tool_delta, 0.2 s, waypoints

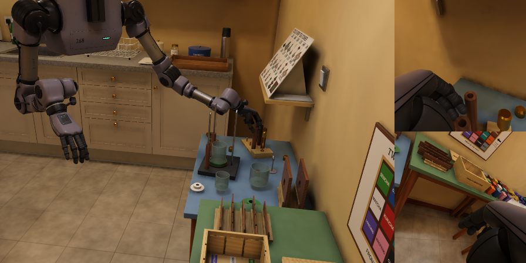R -389 542 1009, -1 100 -5, 77 -2 -64, 96, tips 15 -12 123, 26 105 124, 5 106 125, -16 106 122, -40 102 103. L 330 665 1571, 35 88 -33, -69 1 -72, 34, tips 15 -23 124, 23 -71 125, 5 -71 126, -11 -40 66, -27 -38 60. Base. Camera 792, 2 40 91, 100 -5 0

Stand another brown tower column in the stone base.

R500500500t500500500i500500500m500500500r500500500l500500500 L498500504500500500500t500500500i500500500r500500500l500500500 B500500500
